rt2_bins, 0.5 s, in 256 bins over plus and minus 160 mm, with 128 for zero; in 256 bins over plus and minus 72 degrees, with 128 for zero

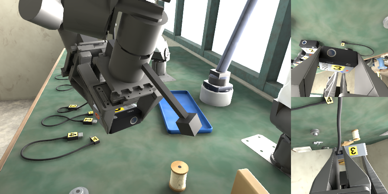R 410 98 104, -18 72 -67, -97 -24 0, 13. L 374 173 99, 10 -48 -87, 97 22 -1, 70. Camera 479 485 305, -38 -82 -43, -91 40 3

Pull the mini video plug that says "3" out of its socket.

0 147 87 113 112 127 116 227 109 173 118 150 139 139 53
